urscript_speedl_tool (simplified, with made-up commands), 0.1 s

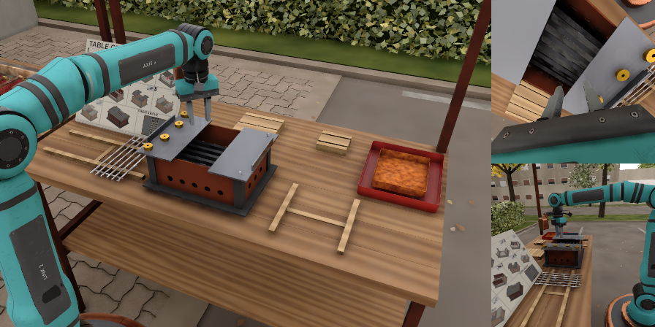R -133 609 1061, 1 100 0, -92 1 -40, 38. Base. Camera 796, 0 59 81, 100 0 0

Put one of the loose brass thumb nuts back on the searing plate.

speedl(in_tool([-0.136, 0.061, 0.001, 0.03, 0.00, -0.59]), a=5)
rq_move(167)
set_base([0.000, 0.000, 0.00])
